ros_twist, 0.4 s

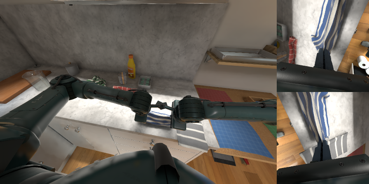R 398 -96 1028, 45 0 -89, 89 -1 45, 3. L 400 51 1025, 46 1 -89, -89 0 -46, 2. Base. Head 12 42. Camera 111 17 1432, 73 15 -67, 21 -98 0

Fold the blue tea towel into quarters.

right_twist: {linear: {x: -0.070, y: 0.000, z: -0.063}, angular: {x: -0.01, y: -0.20, z: 0.00}}
right_gripper: {position: 0.004}
left_twist: {linear: {x: -0.070, y: 0.001, z: -0.061}, angular: {x: 0.00, y: -0.20, z: -0.01}}
left_gripper: {position: 0.003}
cmd_vel: {linear: {x: 0.000, y: 0.000}, angular: {z: 0.000}}
head: {pan: 0.00, tilt: 0.00}
